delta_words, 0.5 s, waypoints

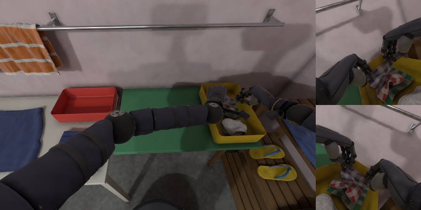R 384 502 456, -35 83 44, -20 -53 83, 0, tips 15 42 123, 21 55 126, 4 55 124, -12 50 122, -27 52 110. L 293 503 459, 36 83 43, -24 52 -82, 0, tips 17 -43 121, 22 -57 125, 5 -57 124, -13 -54 122, -27 -55 109. Base. Head 0 50. Camera 1417, 0 77 64, 100 0 0

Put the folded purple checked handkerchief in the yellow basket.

R right 1 down 26 near 32 tipnear 3 ccw 1 tipright 2t501504499i500496499m500499499r500500500l500501500 L right 2 down 26 near 32 tipnear 3 cw 1 tipleft 1t500493497i499508497m500502499r500500500l500500500 B500500500 E501500
